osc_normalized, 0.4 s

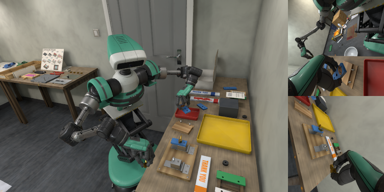R 624 -298 134, 33 -5 -94, 51 85 13, 8, tips 14 31 125, 23 55 125, 6 52 125, -10 43 56, -22 42 51. L 470 146 126, 30 -11 -95, 33 94 0, 29, tips 15 -25 124, 24 -70 125, 6 -68 125, -10 -43 55, -22 -42 51. Base. Camera 1036 -587 711, -70 54 -47, 65 76 -10

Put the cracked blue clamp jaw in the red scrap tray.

[0.000, 0.000, 0.000, 0.000, 0.000, 0.000, 1.00, 0.000, 0.000, 0.000, 0.000, 0.000, 0.000, 0.000, 0.000, 0.000, 0.000, 0.000, 0.000, 0.000, 0.000, 0.000, -0.223, 0.401, -0.261, -0.005, 0.000, -0.226, 0.71, 0.000, 0.000, 0.000, 0.000, 0.000, 0.000, 0.000, 0.000, 0.000, 0.000, 0.000, 0.000, 0.000, 0.000, 0.000, 0.000, 0.000, 0.000]
